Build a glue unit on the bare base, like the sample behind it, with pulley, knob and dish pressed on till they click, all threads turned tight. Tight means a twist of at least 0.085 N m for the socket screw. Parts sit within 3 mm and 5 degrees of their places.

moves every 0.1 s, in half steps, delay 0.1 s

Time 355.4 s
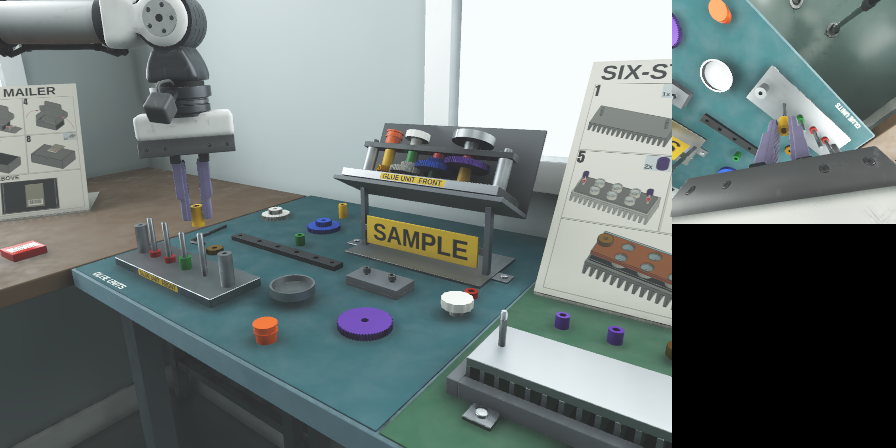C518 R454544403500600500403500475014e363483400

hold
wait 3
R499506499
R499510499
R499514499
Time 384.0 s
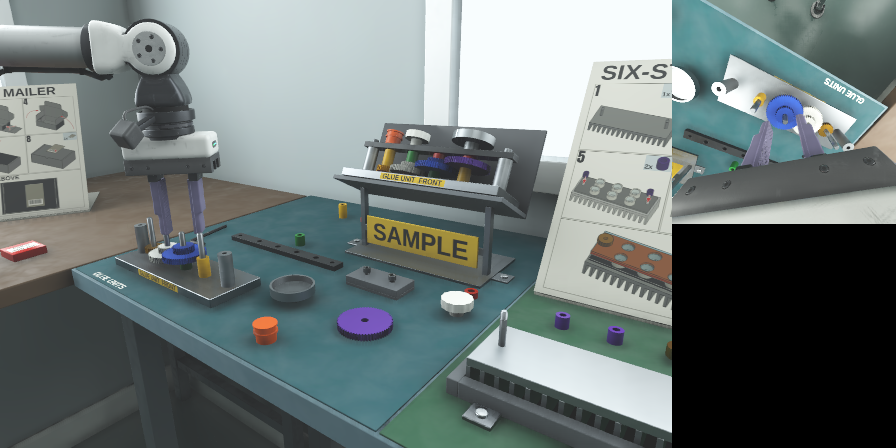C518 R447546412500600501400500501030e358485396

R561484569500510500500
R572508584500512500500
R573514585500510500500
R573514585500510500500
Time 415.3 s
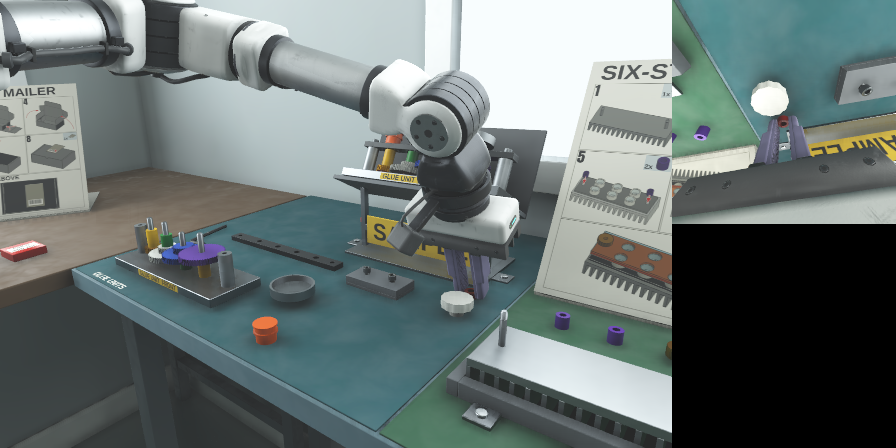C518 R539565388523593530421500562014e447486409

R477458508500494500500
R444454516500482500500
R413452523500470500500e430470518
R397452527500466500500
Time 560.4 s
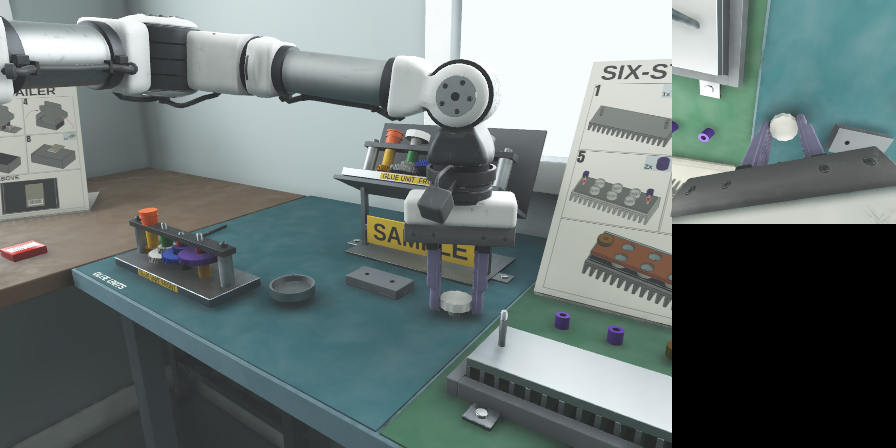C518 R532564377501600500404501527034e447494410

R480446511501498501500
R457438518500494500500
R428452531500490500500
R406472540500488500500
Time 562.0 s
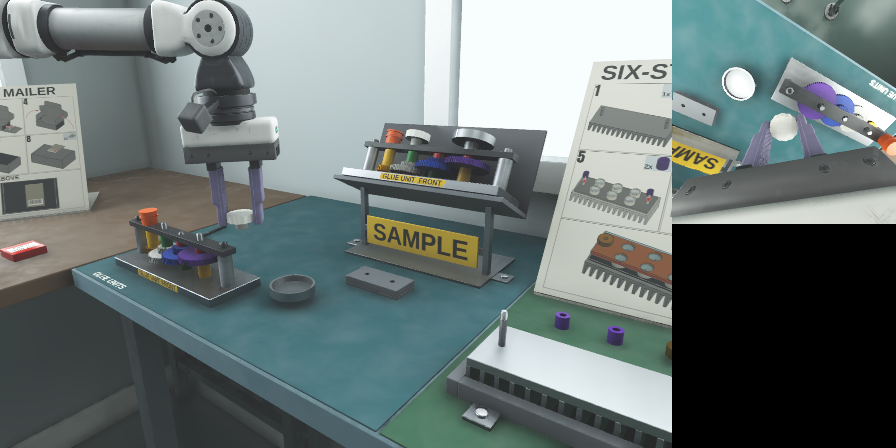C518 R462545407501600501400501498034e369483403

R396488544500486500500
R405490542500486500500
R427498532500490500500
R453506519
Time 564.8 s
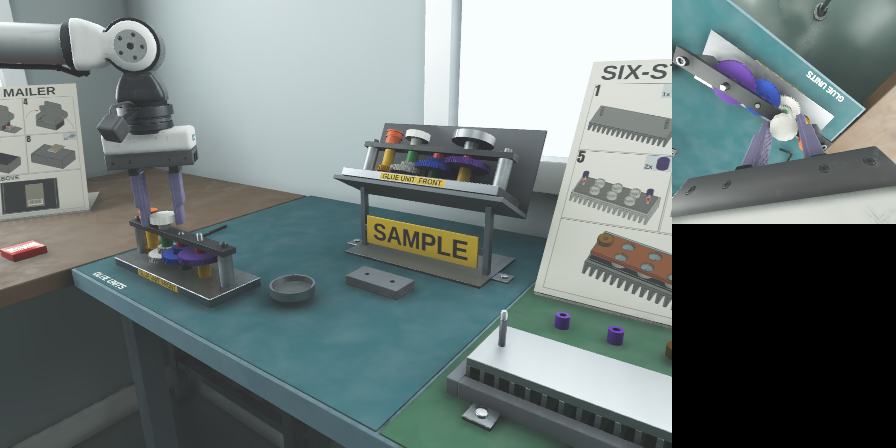C518 R438549417500600501401500488034e351486390

hold
hold
R500518500
R500512500
R500504500
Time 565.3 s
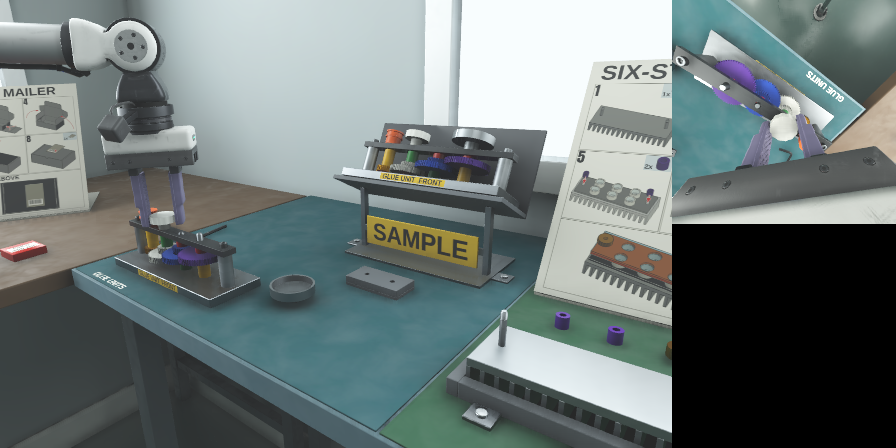C518 R438549417500600500401500488034e351486390

R500498500
R500496500
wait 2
R500496500500500500510
R500496500500500500509
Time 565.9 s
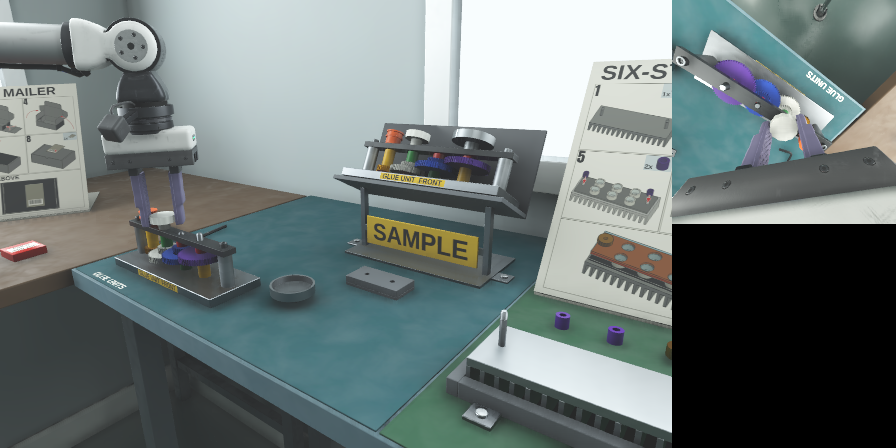C518 R438549417500600500401500488034e351485390

hold
hold
hold
hold
R500492500
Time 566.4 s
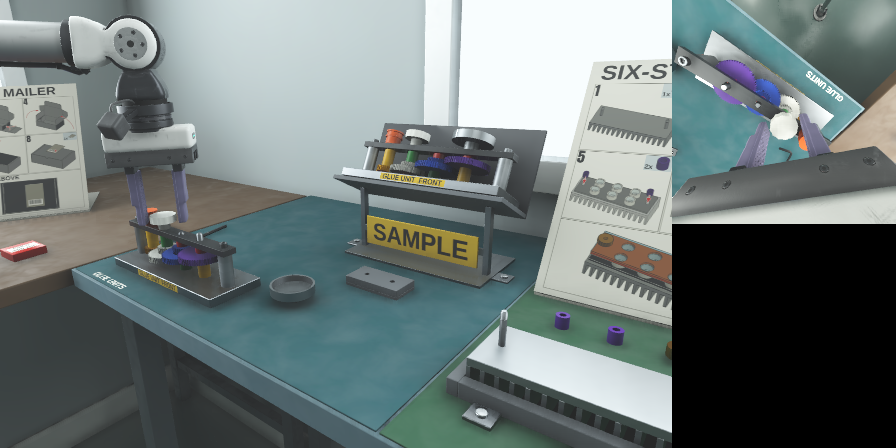C518 R438549417500600500401500488043e351485390

R501474499e499496499
R519460491
R549454474
R578460455500500500527
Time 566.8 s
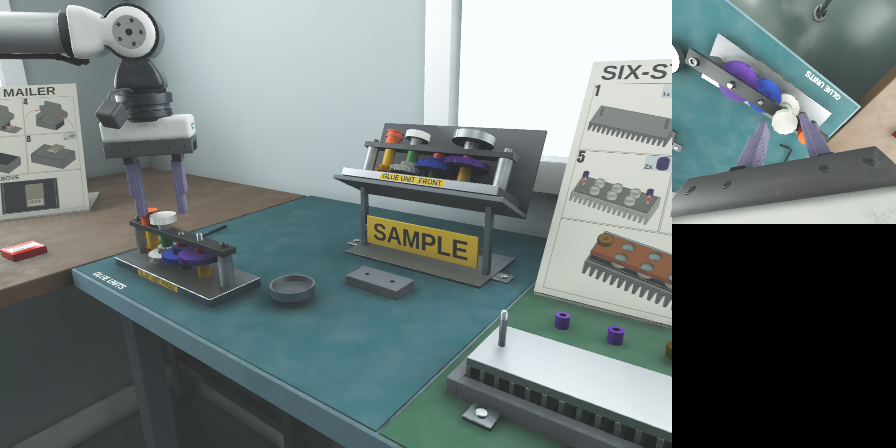C518 R440543415500600500401500488043e354482392

R594472446
R600488443
R601502442
R601518442
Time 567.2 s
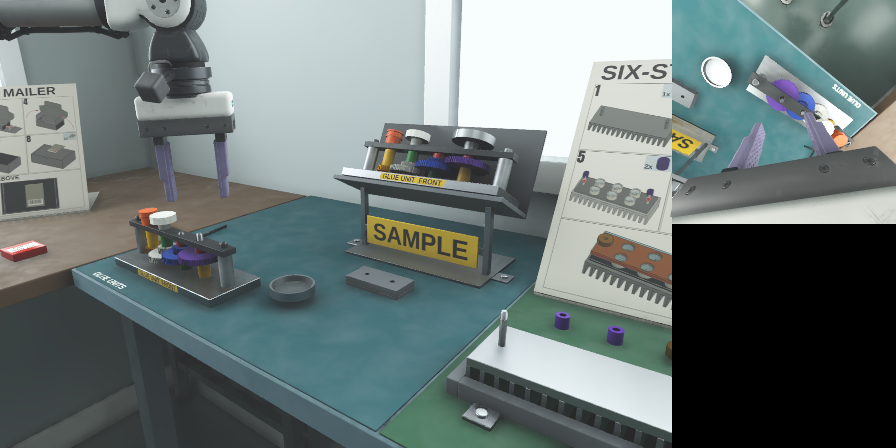C518 R459538405500600501401500488070e371478403

R598530444
R591546448
R580560454
R559564464
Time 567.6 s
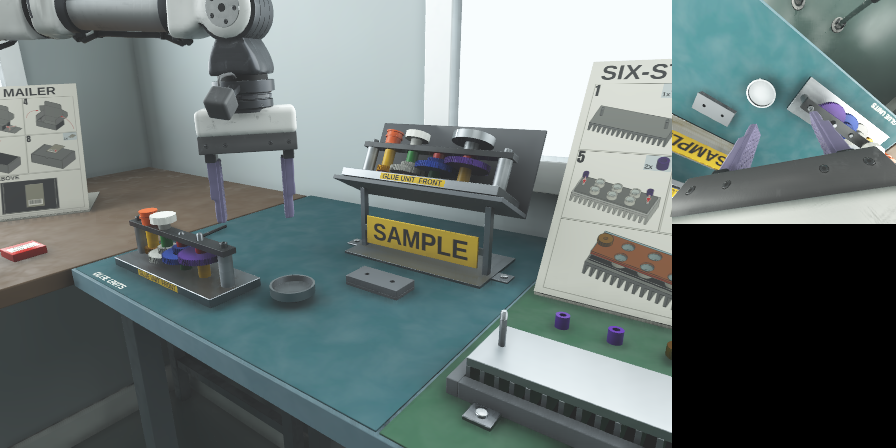C518 R478545394500600501401500488070e392480412

R533556480
R512538492
R500520500
hold
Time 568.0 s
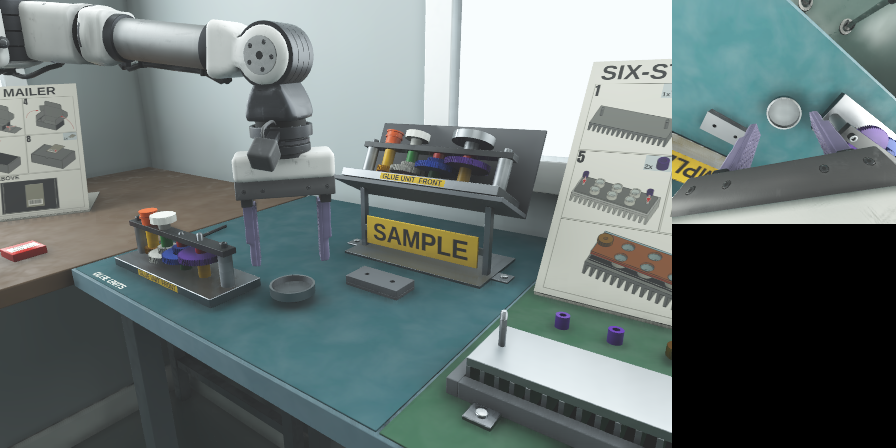C518 R484555390500600501401500488070e398484414

hold
hold
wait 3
R501510499499500501500
R501522499
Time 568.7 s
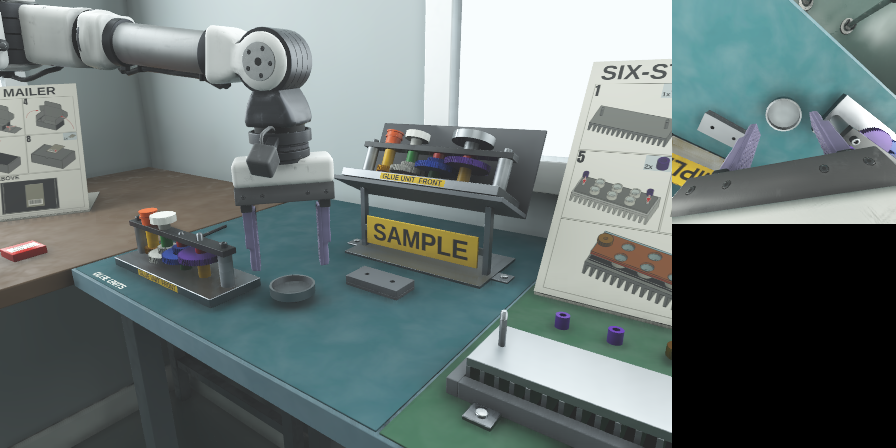C518 R484556390500600500401500488070e398485414

R500538500
R500544500
R500538500
R500526500
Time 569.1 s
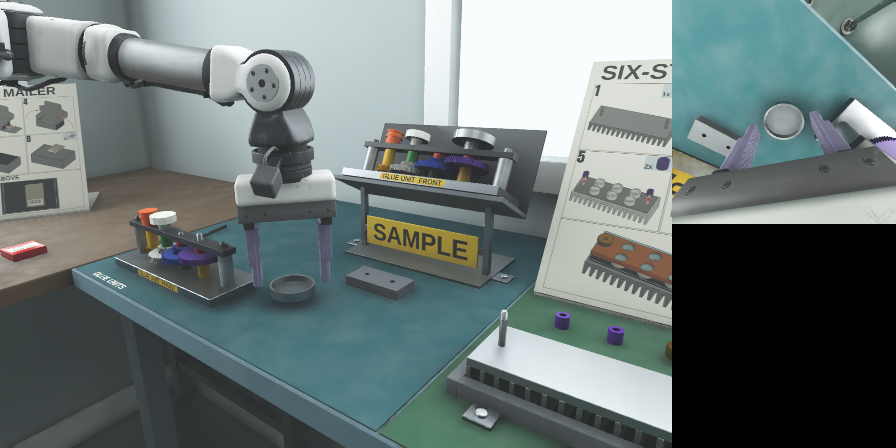C518 R484563390500600500401500488070e399489415

hold
hold
R500500500
hold
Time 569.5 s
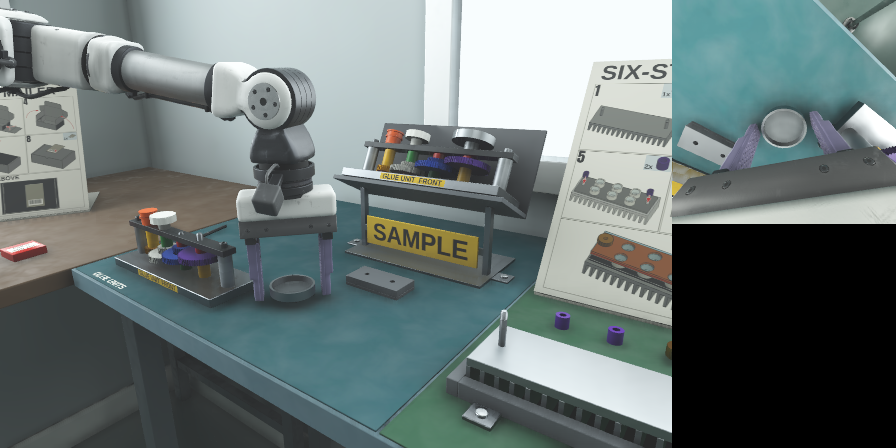C518 R484566390500600500401500488070e399489415

R500500500500500500460
R500500500500500500460
R500500500500500500460
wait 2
R500500500500500500460
R500500500500500500490
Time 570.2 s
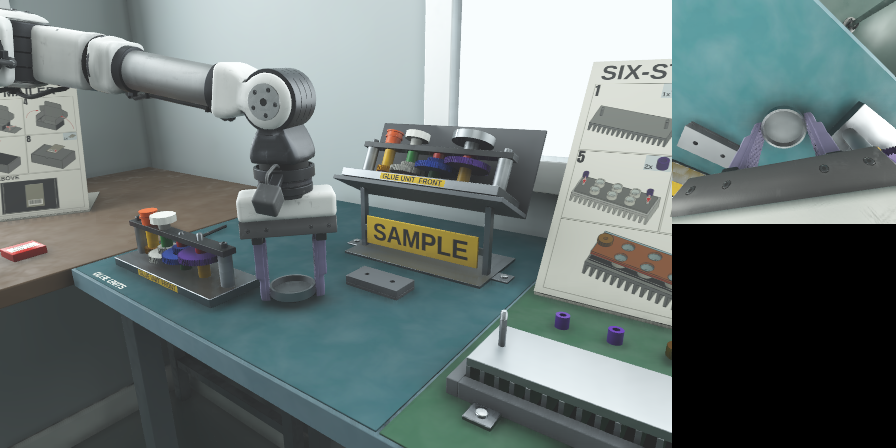C518 R484566390500600500401500488054e399490415

R500500500500500500490
R500496500500500500490
R500484500
R500468500
R497442503
R491422505
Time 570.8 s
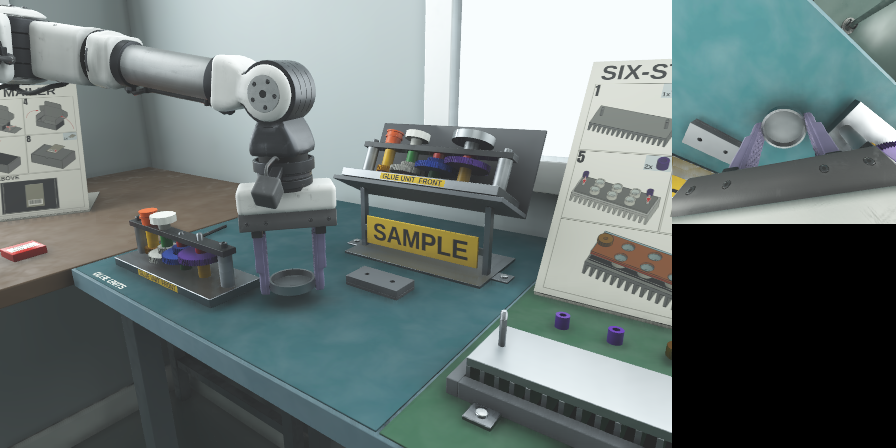C518 R484561390500600500401500488054e398486414

R467422514
R441438525
R418458535
R406474540e394500462
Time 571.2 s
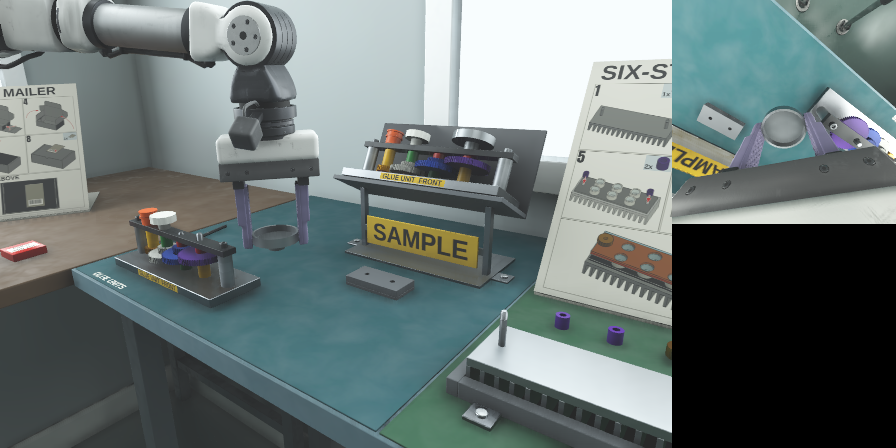C518 R476547393500600500401500488054e385479410

R404484540e396502455
R411490536e404500452
R434498528e432500462
R460504518e460506477
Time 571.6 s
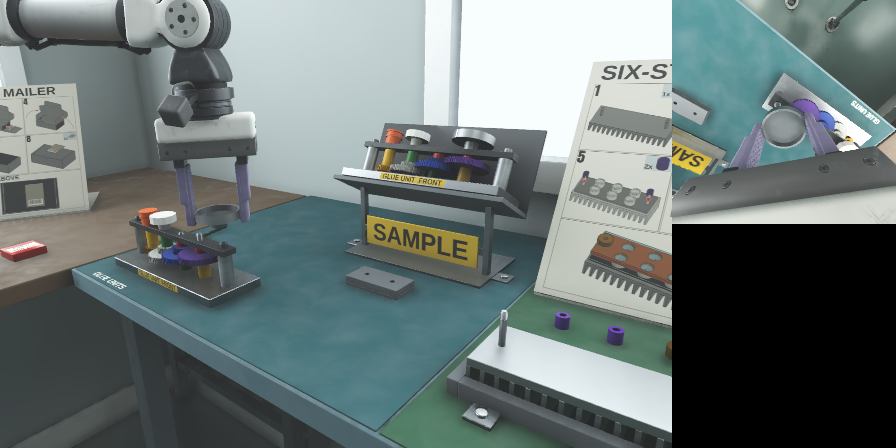C518 R457544401500600500401500488054e366480401

R481508509
R494506503
hold
R500500500501500499500
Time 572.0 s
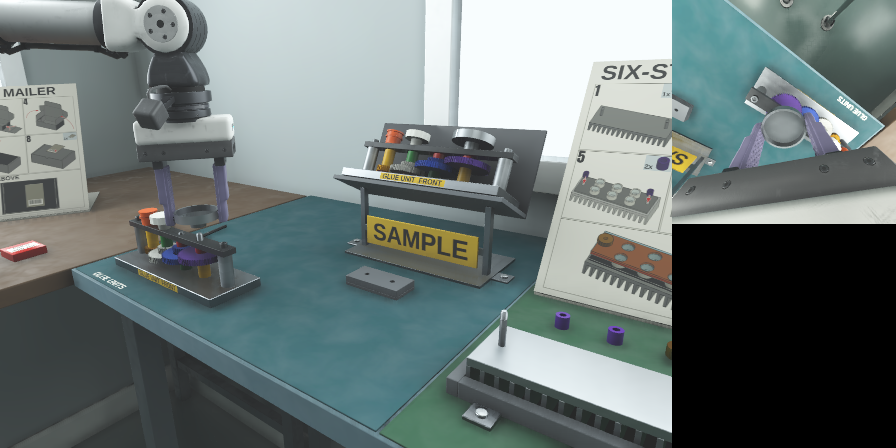C518 R454545403500600500401499488054e364481399

R500500500
hold
hold
R501504499
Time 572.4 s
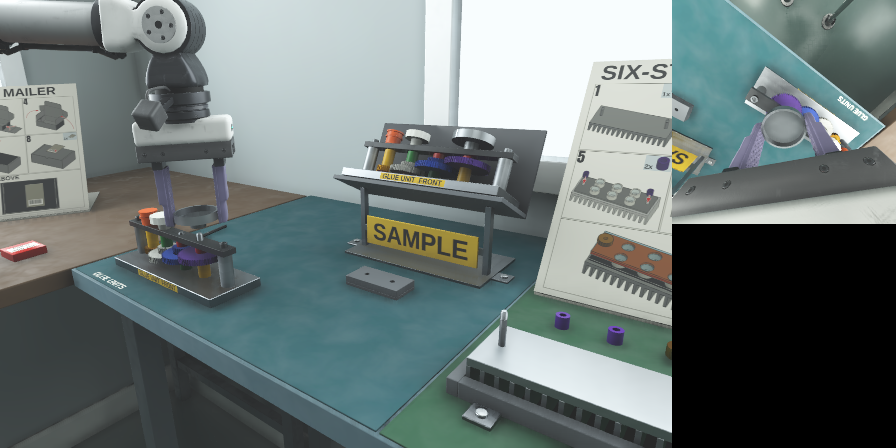C518 R454545403500600500401500488054e363481399

R501510499
R501512499
R500510500
R500510500
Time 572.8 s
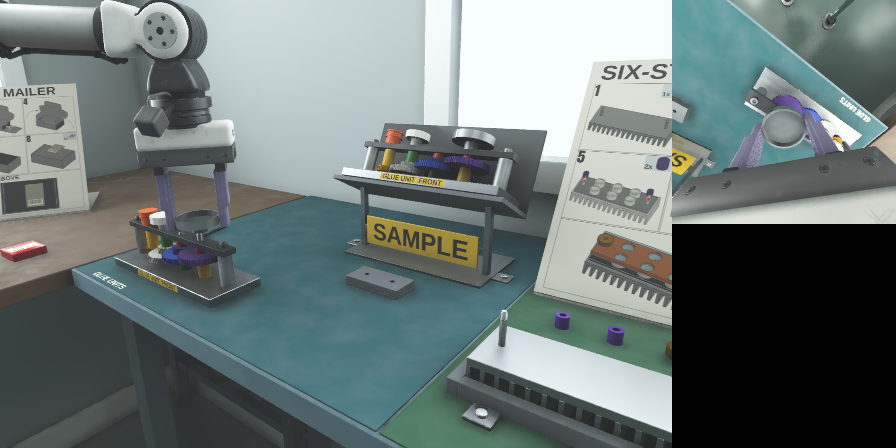C518 R454547403500600500401500488054e364482400

R500510500
R500512500
R500510500
R500506500
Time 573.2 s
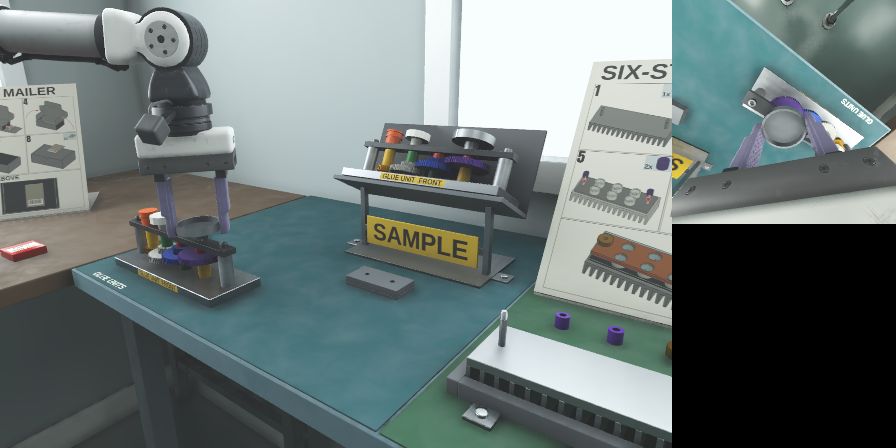C518 R454549403500600500401500488054e364483400

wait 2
R500508500
R500514500
R500520500
R500526500
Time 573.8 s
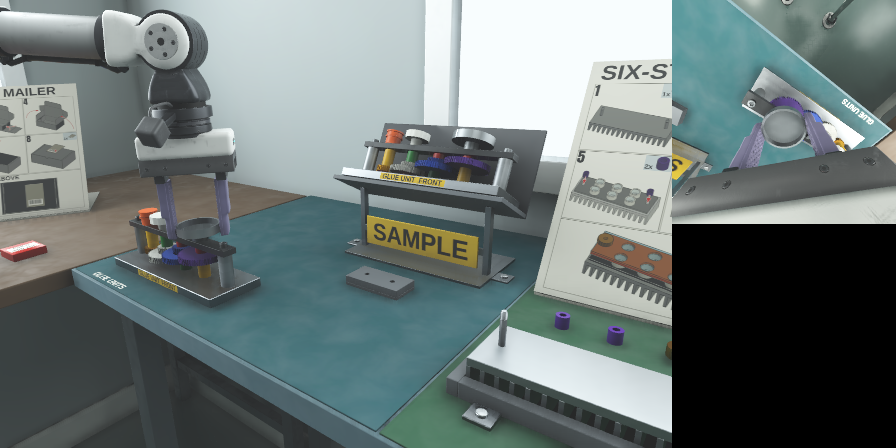C518 R454549403500600501401500488054e364483400

hold
hold
R500518500
R500512500
R500504500
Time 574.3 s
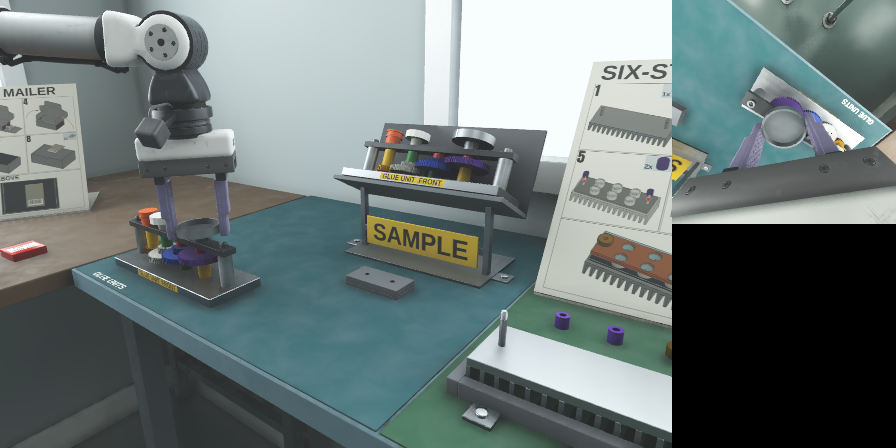C518 R454549403500600501401500488054e364483400

R501498499
R501496499
hold
hold
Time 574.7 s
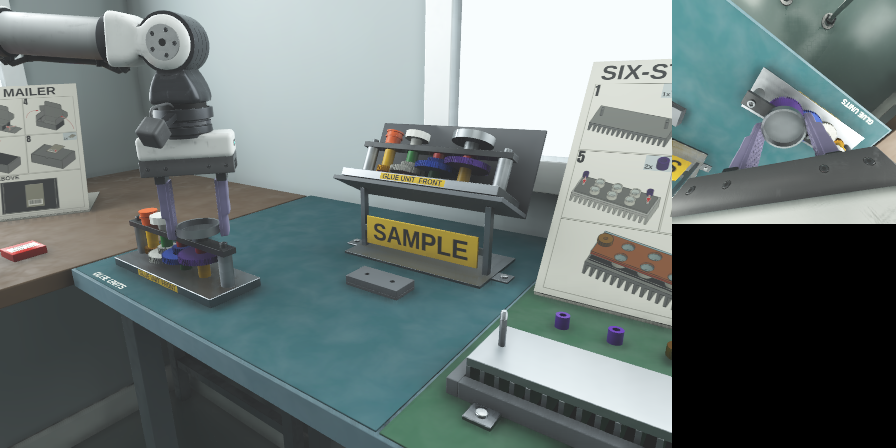C518 R454550403499600500401499488054e364482400

R500496500500500500510
R500496500500500500509
hold
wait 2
R500500500
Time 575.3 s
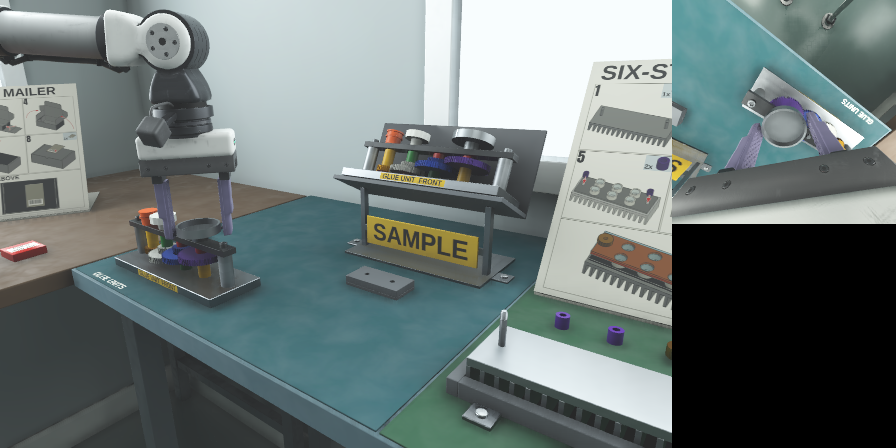C518 R454549403500600500401500488063e364482400

R500494500
R500482500
R496462501
R488440505499502499500
